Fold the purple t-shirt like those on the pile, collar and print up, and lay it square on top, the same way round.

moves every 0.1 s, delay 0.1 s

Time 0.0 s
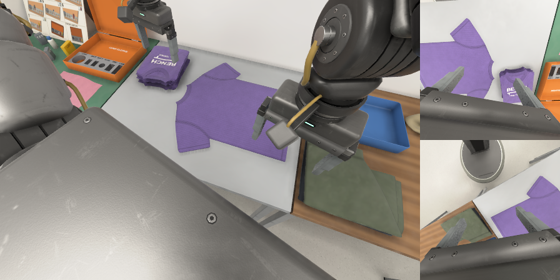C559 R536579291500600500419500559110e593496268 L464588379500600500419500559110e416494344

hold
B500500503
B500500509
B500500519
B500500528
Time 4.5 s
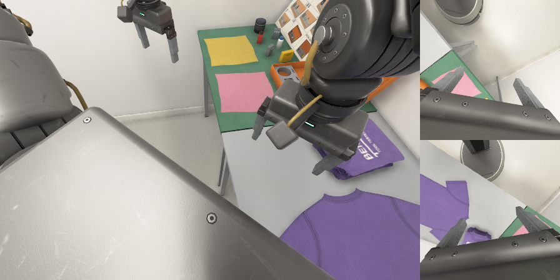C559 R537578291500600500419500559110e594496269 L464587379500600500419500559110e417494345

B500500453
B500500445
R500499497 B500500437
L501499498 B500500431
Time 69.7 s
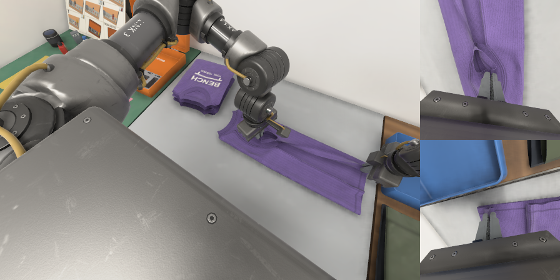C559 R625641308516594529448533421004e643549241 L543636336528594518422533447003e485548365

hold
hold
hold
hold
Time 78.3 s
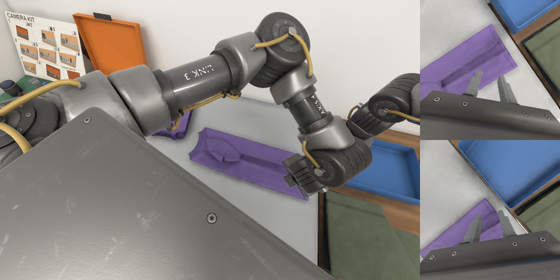C559 R606648328504600506574501433037e617546273 L573650305526592530551514415036e531556329

R494511505497482501500 L510511493497483495500
R495510504497482501500 L510511494497483494500
R495511503497483501500e490511508 L510512493497483494500
R495516504497484501500e488516508 L512515493497484494500
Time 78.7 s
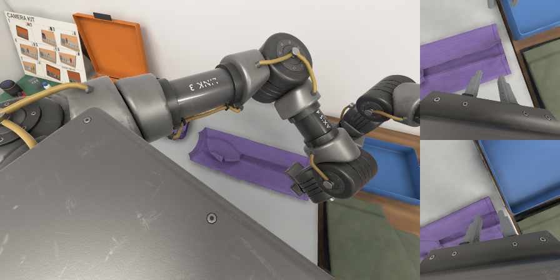C559 R604653329501600502588500453037e613550276 L578656302526591532570505429036e533562324

R493522505497486501500e486524508 L516519492497486495500
R493531504498491501500e486531507 L520526492498492497500e504526482
R493535504e486533505 L522529492e503527480
R496533501 L518526495e501525483
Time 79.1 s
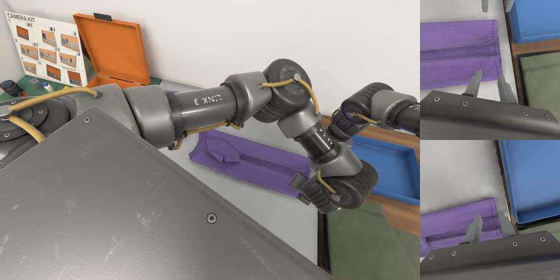C559 R601665331500600499594500466037e607561279 L585666299526591533579500439036e535572317

R497525499 L512519498e500520488
R499513499 L506510500e498512496
hold
L500500500
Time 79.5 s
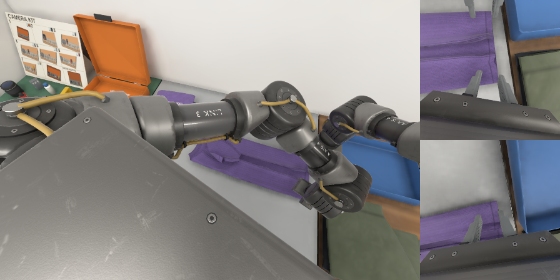C559 R600672331500600500594500466037e604567280 L588671298526591533579500438036e534578314

R500500500
hold
R499503500 L500503500
R497510501e496512500 L499510500e495514500
R496514501e493517500 L499514500e493520500
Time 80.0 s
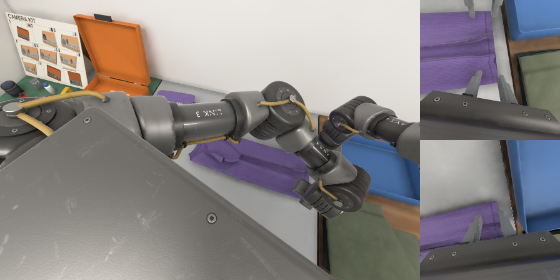C559 R600673331500600500594500465037e604569280 L588672298526591533579500438036e534580314

R497515501 L499514501e493519500
R499511501 L500511501e495513499
R500509499 L499509500e495512499
R500506500 L499506499e496510499
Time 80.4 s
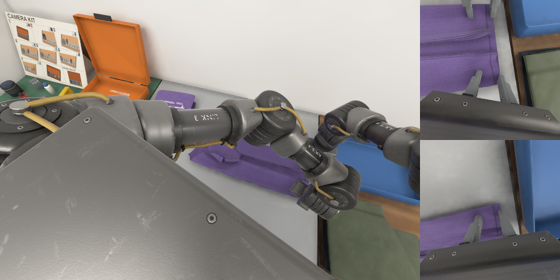C559 R599678331500600499594500465037e601573280 L588677298526591533579500438036e531586314

R500505500 L499505500e496509500
R500504500 L500504500e497507500
hold
hold
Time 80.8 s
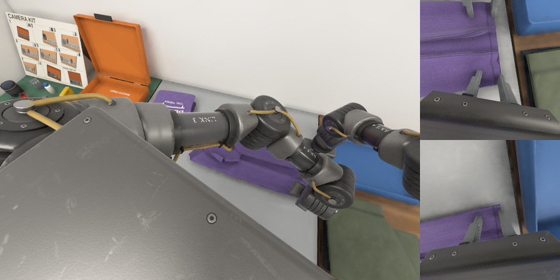C559 R600679332500600500594500465037e601575281 L588678299526591533579500438036e531588314

R496503501500500500490 L497503503500500500490
R493503502500500500490 L494503505500500500490
R493503502500500500490 L494503505500500500490
R497503501500500500490 L497503503499500501492
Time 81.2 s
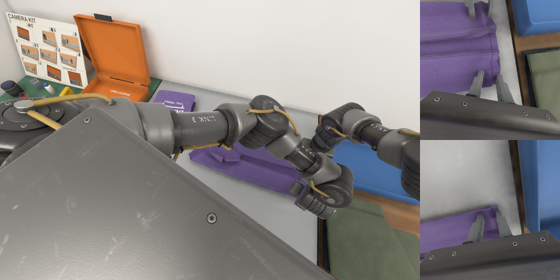C559 R598679332500600500594500465025e600574281 L587678300527590534579500438026e529588316

hold
R500503499500500501503
hold
hold
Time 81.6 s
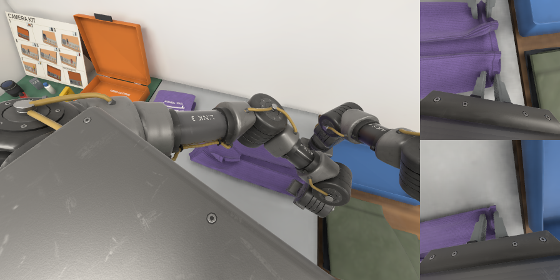C559 R598679332500600500594500465021e600574281 L587678300526591533579500438018e530588316

hold
hold
R498503501499500500490 L498503502500499500491
R496503502499500500490 L496503504500499500491
R496503501500500500490 L496503504500500500491
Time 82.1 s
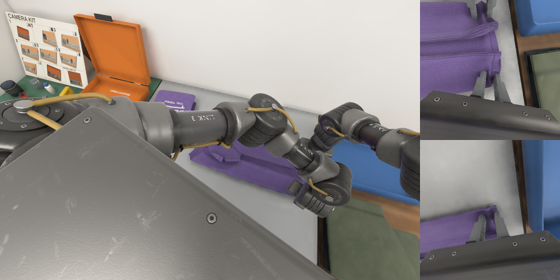C559 R597679333500600500594500465021e599575282 L586678300526591534579500439018e529588317

hold
R499503500500500501494 L500503501500500500495
R499503500500500501494
R499503500500500500494
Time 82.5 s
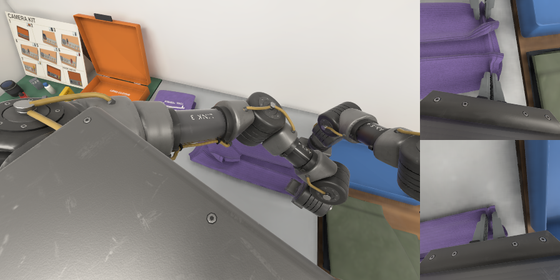C559 R597679333500600500594500465010e599575282 L586678301526590534579500439002e529588317

hold
hold
hold
hold
R499498500 L499498501500501500500
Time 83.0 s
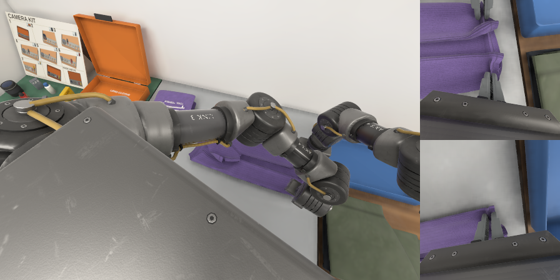C559 R596679333501600500594499465008e599575282 L586678301526590534579500439002e529588317

R498492500501502500500 L498492501501501499500
R498485501503503499500 L497485502502502498500
R497479501504504498500 L495479502503502497500
R496477501504504498500 L493478502503502497500
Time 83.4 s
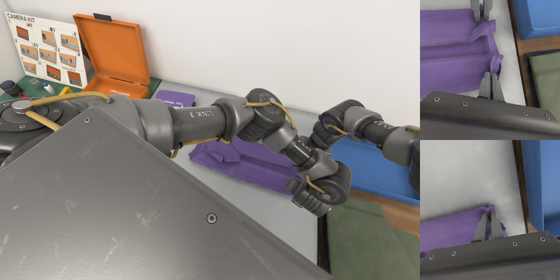C559 R595674333502600503593499462008e603570280 L584673301529589535578500437002e528586320

R495478501504504498500 L492479502503502497500
R495480502504504499500 L491480504504503497500e502484508
R495480502504504499500 L490480505504503497500e505478506
R494482502504504498500 L488482505503502498500e506475505
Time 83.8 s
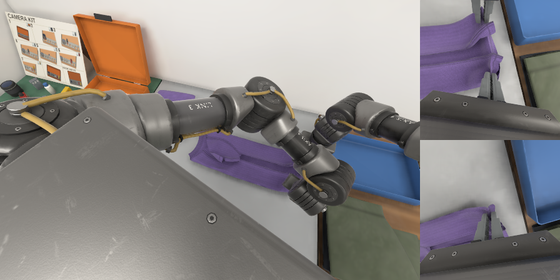C559 R593665333504599509590500457008e608564278 L581665302535586538575499434002e529580323

R494483502504504498500 L487483504503502498500e506475504
R494484502503504498500 L486484505503502498500e506475503
R494486502503504499500 L487487505503502498500e506477501
R495490502502503499500 L490491505502501499500e505481499
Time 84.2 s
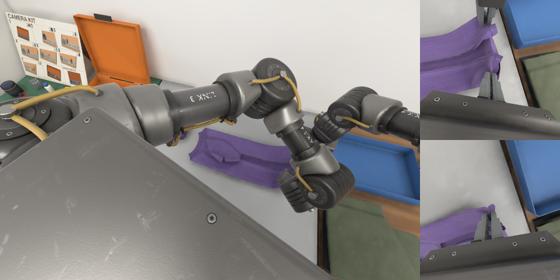C559 R591659334508599514588500452008e610560278 L575658304538583541573499432002e531570325

R497493501502502499500 L493494503502501499500e505485497
L496497501
hold
R500500500
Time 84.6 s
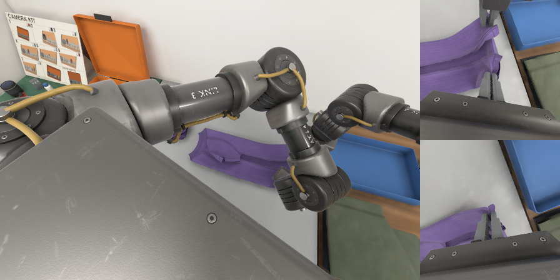C559 R590657334509598515587500451008e610559278 L573657305540582542573500431002e532566325

hold
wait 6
B500500501
B498500510
B495500525
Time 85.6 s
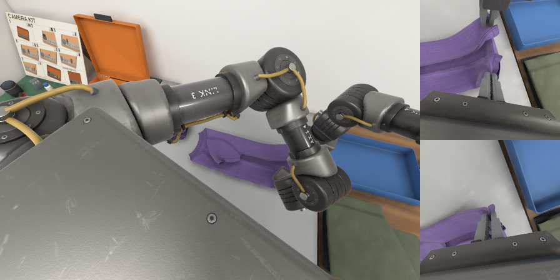C559 R590657334509598515587500451008e610559278 L573657305539582542573500431002e532566324

L498499500 B492500543
R497499501 L497499501 B489499556
B488499565
R497499501 L498500501 B487499567
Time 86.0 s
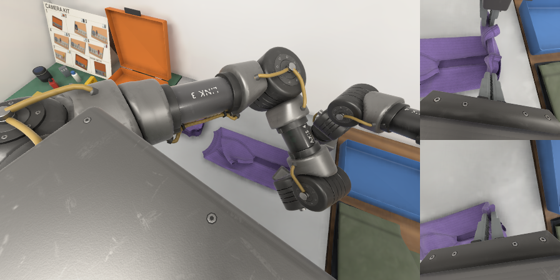C559 R590657335509598515587500451008e610559278 L573657305539582542573500431002e532566325

B488499561
B490499551
R502500499 B493500537
L502500499 B496500520
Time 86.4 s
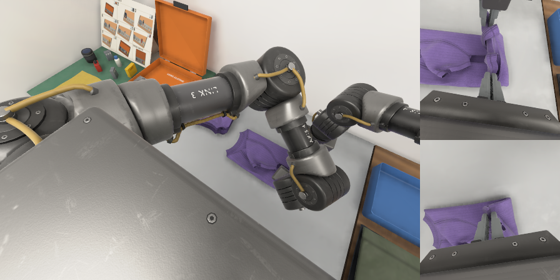C559 R590657335509598515587500451008e610559278 L573657305540582542573500431002e532566325

R502501499
R502500498 L502500499
hold
hold
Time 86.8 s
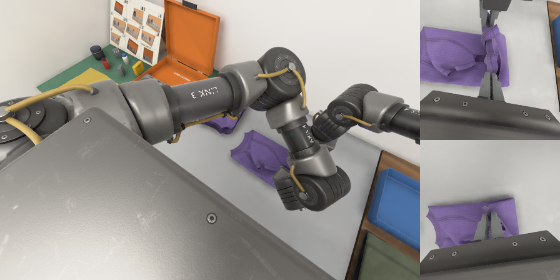C559 R590657334509598515587500451008e610559278 L573657305539582542573500431002e532566325

hold
hold
hold
R502498498500503500500 L499498500500502500500
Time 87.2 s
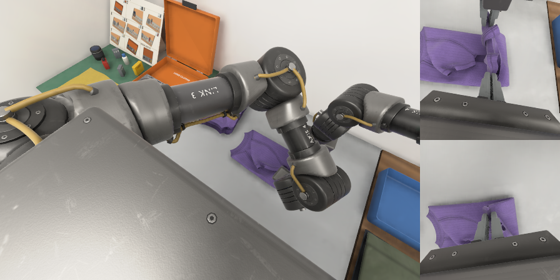C559 R590657334509598515587500451008e610559278 L573657305540582542573500431002e532566325

R504496496500506500500 L498496501500505500500
R505494495500510500500 L496494503500508500500
R506493494500512500500 L495493504500509500500
R507492493500513500500 L495492504500510500500
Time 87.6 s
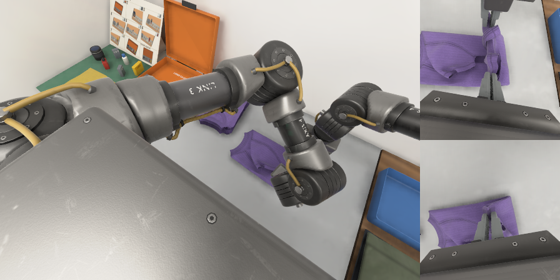C559 R592655332510598514580500440008e612558277 L572655306543582538566500425002e530564329

R507493493500513500500 L496493503500510500500
R507493493500513500500 L496493502500510500500
R506493494500511500500 L496494502500508500500
R505495496500509500500 L496495502500507500500
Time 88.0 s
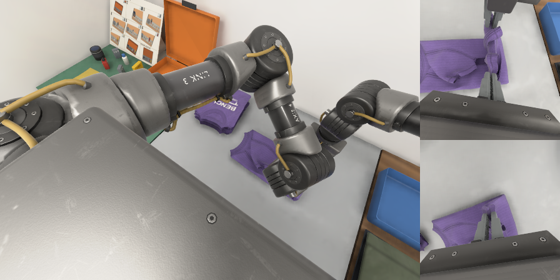C559 R595652330513598512569500427008e614557275 L570652307548582532555500417002e525561335

R503497497500506500500 L497496502500505500500
R502498498499504500500
L500499500
hold
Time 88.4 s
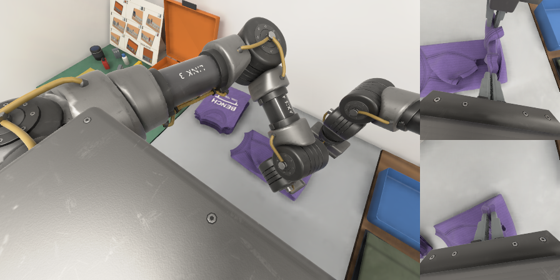C559 R596651329513599510564500423008e614557275 L570651308549582530552500414002e523560338

hold
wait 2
B500500502
B501500511
B502500528
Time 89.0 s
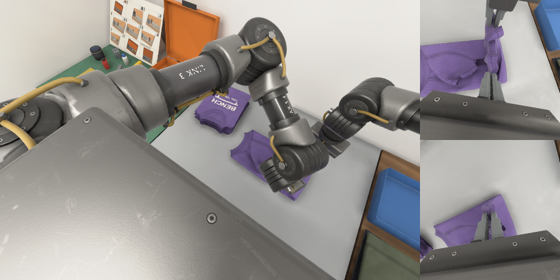C559 R596651329513599510564500423008e614557276 L570651308549582530552500414002e523560338

R498500502 L499500501 B503500545
B505500559
R497500503500500499500 L497500503 B505500564
B505500565
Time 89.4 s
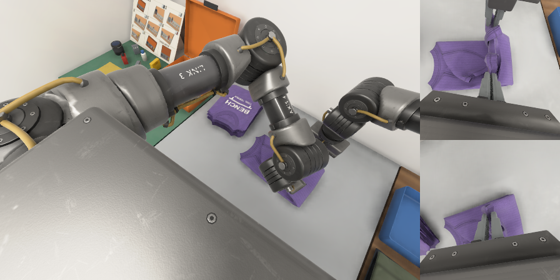C559 R595651329513599511564500423008e613557278 L570651308549582530552500414002e521560339

B504500559
R500499498 B504500547
L501499498 B502500531
B501500513
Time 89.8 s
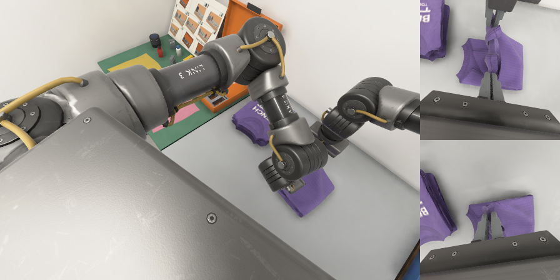C559 R595651329514598511564499423008e614557276 L570651308549582530552500414002e523560338

R502500498 L502500498
hold
hold
hold
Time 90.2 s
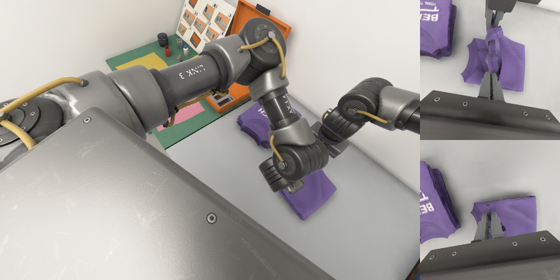C559 R595651329514598511564499423008e614557275 L570651308549582530552500414002e523560338

hold
hold
hold
hold
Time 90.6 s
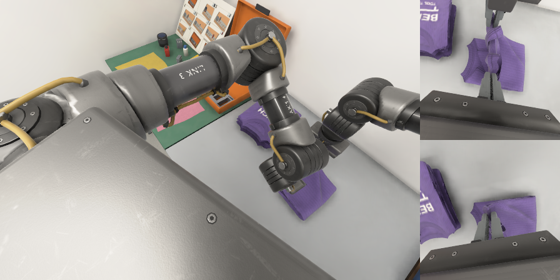C559 R596651329514598511564499423008e614557275 L570651308549582530552500414002e524560338

R499503501500500501500 L499503502500500501500
R497507503499501501500 L496507505499500501500
R496512506498502502500 L494511507498500502500
R495514507498502503500 L493513509498500503500
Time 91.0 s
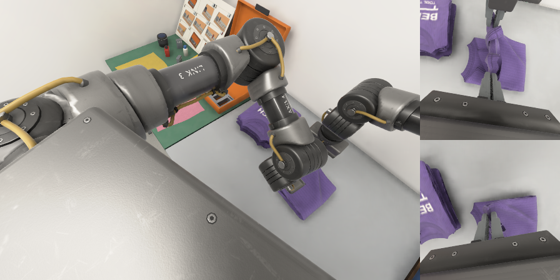C559 R595653330513599510563500422008e612559277 L569653309548583529551500414002e521562340

R495516506498502503500 L493515509498500503500
R496516506498502503500 L494516508498500503500
R496516505498503503500 L494515508498501503500
R496515506498502503500 L494515508498501503500
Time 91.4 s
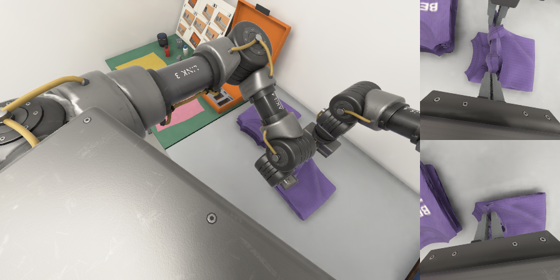C559 R593660332509599506561500420008e608564279 L566659312545585527551500414002e517565344

R495516506498502503500 L494516508498500503500
R495516506498502503500 L494516508498500503500
R496516505498503502500 L494515508498500503500
R496516505498502502500 L494515507498500503500
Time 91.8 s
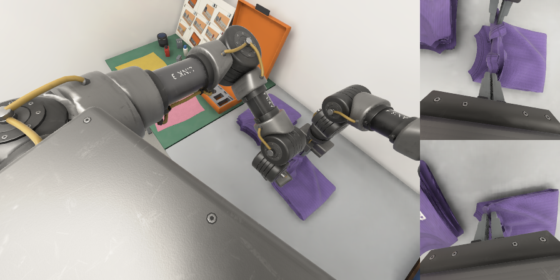C559 R591666335505600503558500418008e602569281 L564665315541588524551500414002e513569347

R497515504498502503500 L495515507498500503500
R497514504 L496514506499500503500
R498511503499502502500 L497510504499500502500
R498508502 L498507502
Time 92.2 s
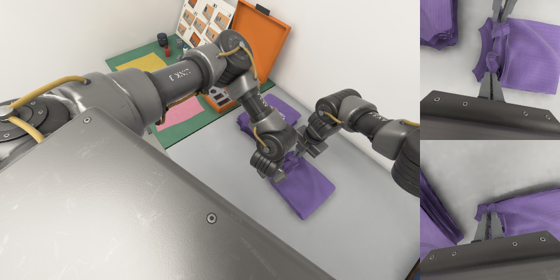C559 R590672336502600500556499417008e595574283 L562671318537590522551500414002e510572348

L499504501499500501500
hold
R500500500
hold
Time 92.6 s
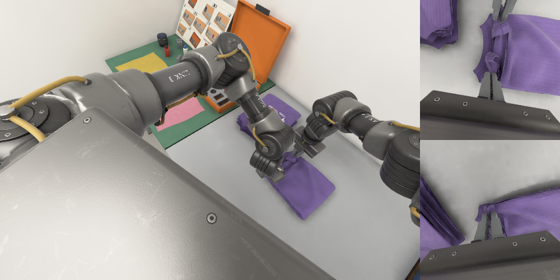C559 R590674337501600500555500416008e594575283 L562673318536591521551500414002e510572348

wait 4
R500499500500500500540 L500498500500500500540
R500497500500500500540 L499497500500500500540
R500495500500500500540 L499495501500500500540
R500494501500500500531 L499494501500500500540e502493500
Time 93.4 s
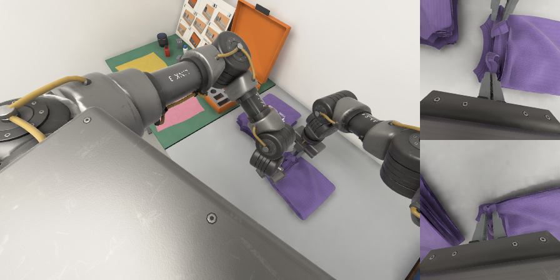C559 R590673337501600500555499416027e594574283 L562672319536591521551500414015e510572348

R499490501 L499490501500500500528
R498487502 L499487501
R498484502 L499484502
R498483502 L499483502
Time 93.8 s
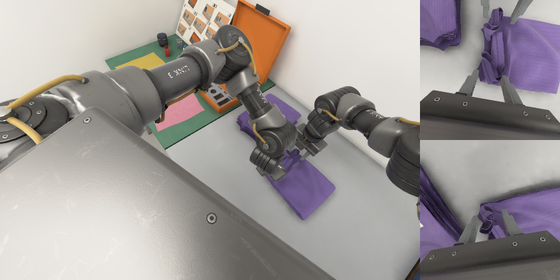C559 R590669338501600500555500416051e595571284 L561667319536591521551500414050e510567349

R499483501 L499483501
R499486501 L499485501
R500491500
R500496500 L500497501
